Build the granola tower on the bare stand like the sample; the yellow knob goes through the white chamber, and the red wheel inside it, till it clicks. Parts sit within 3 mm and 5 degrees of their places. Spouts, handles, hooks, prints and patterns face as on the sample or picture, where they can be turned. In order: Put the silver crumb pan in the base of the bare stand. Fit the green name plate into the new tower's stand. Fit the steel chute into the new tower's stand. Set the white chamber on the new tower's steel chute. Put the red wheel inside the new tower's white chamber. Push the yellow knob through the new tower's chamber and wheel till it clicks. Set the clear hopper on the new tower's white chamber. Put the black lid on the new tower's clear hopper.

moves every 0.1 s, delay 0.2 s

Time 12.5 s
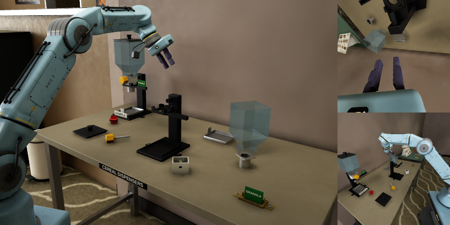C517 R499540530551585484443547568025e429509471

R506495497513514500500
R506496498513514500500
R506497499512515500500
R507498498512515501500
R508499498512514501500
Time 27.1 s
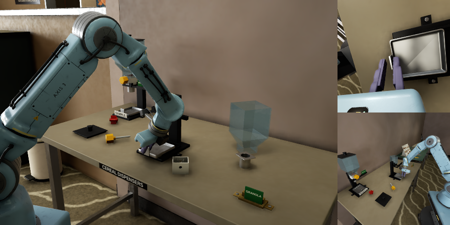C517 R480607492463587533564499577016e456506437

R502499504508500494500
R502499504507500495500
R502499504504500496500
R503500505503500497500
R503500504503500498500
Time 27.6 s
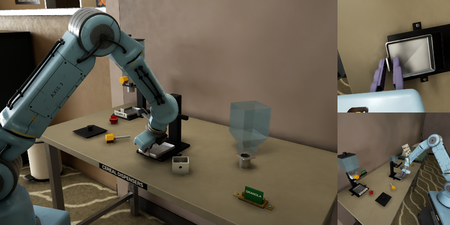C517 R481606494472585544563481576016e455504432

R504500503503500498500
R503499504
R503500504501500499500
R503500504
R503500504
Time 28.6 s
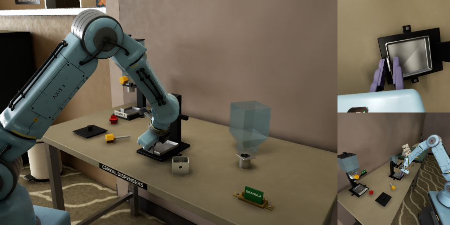C517 R484606499476584549562475575016e457505433

R503493496
R505485492
R505483489
R505486489
R508488485
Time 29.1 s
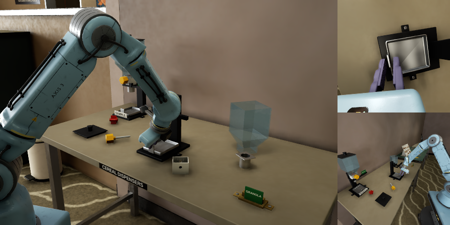C517 R486602496476584549562474574016e455503430

R511491480500500500503
R516491472499500499500
R521491467498500499500
R527491463497500499500
R531492462496500499500
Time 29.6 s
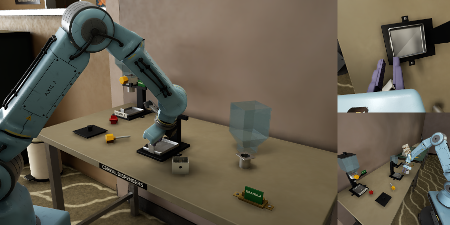C517 R491596487477584548561474575019e453501425

R534492462496500498500
R536493463495500498500e511506487
R538494464494501497500
R539495464494501497500
R539496466494500497500
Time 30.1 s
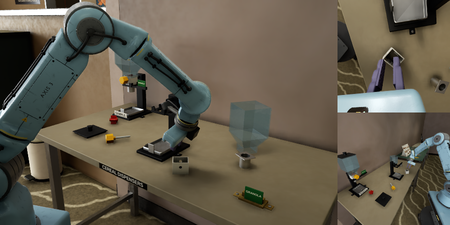C517 R509591464479589541561479577019e457503417

R540497467493501497500
R540498467492501496500
R540500466491501496500
R541502466490501495500
R541505467489501494500
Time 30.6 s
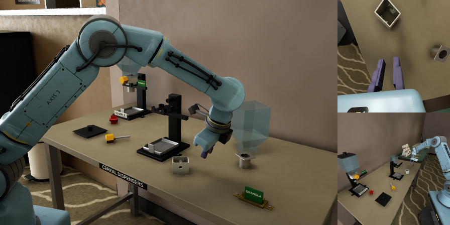C517 R531589445486595529561485578019e467510415

R538510469488501494500
R534514472488501494500
R528515477489501494500
R520515483491501495500
R512515490494501496500
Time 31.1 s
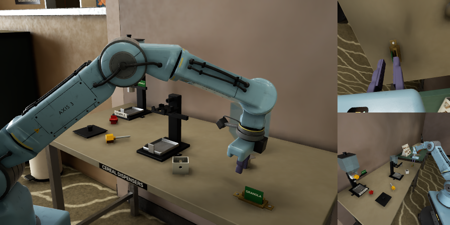C517 R551594428495600508561496579019e476522417

R506514496496500498500e504507499
R502508499e502503498
Re500500499
R499500500
hold
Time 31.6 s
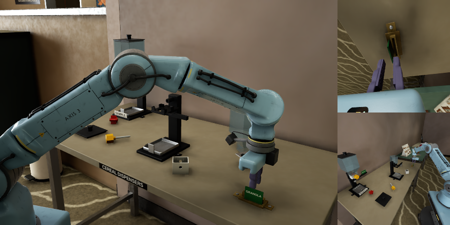C517 R556600424500600500562500579019e479525417

hold
hold
hold
R500509500501501500500
R499518500
R499521500
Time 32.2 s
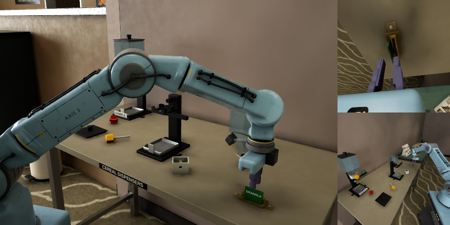C517 R556601424500600500562500578019e479526417

R500516500500500499500
R499509499
R497503497
hold
hold
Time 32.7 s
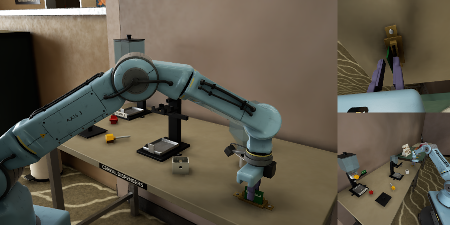C517 R555608423501600501562499578019e480527417

hold
R500500500500500500481
hold
hold
hold
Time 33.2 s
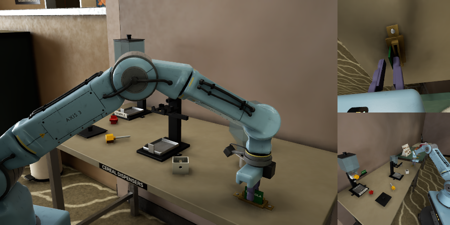C517 R555608423501600501562499578014e480527417

hold
hold
hold
hold
R500491500
R500482501
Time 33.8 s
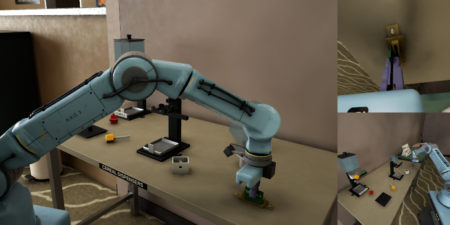C517 R555608423501600501562499578002e480527417

R497477504
R493477510
R488473517
R483470523
R479467529
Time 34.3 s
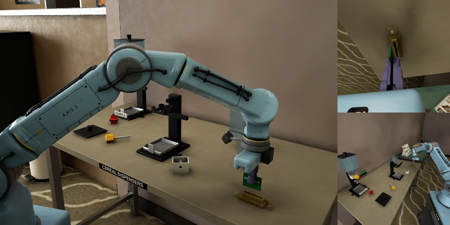C517 R552596427501600501562499578002e475520419

R477468533
R475470536
R474472538
R473473539
R473475539500501501500
